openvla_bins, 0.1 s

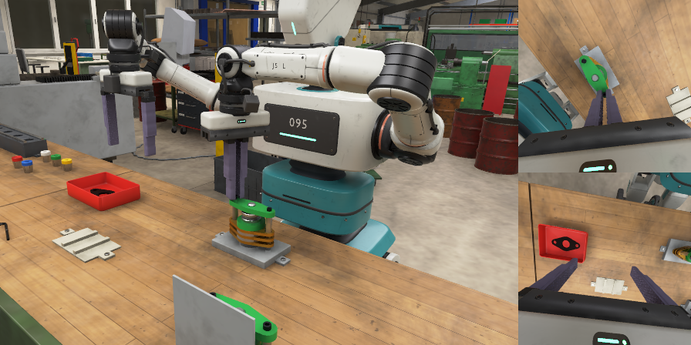R -295 -64 933, -2 95 32, 79 21 -58, 128. L -49 40 833, -3 95 32, -87 13 -48, 8. Base. Camera 418, 2 -95 -32

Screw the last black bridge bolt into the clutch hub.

128 128 128 128 128 128 255 128 128 128 127 168 141 1 128 128 128
